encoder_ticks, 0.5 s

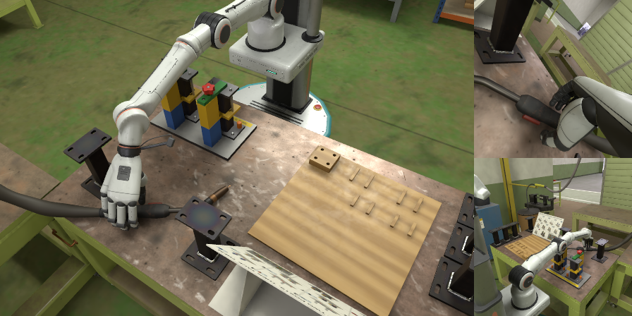R joints -2 75 29 5 46 -48, 948 87 23, 7 -8 -99, 89 45 3, 66, tips 21 23 177, 30 110 178, 6 110 178, -18 111 173, -39 114 155. Torso joints 342. Base. Camera 1265 733 981, -52 -40 -76, -56 82 -5
2024,2899,2377,2106,2576,1498,66,21,23,177,30,110,178,6,110,178,-18,111,173,-39,114,155,342,0,0,2048

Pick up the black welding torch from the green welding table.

2025,2900,2382,2111,2567,1497,64,22,25,176,30,108,178,6,108,178,-18,108,173,-39,112,155,342,0,0,2048
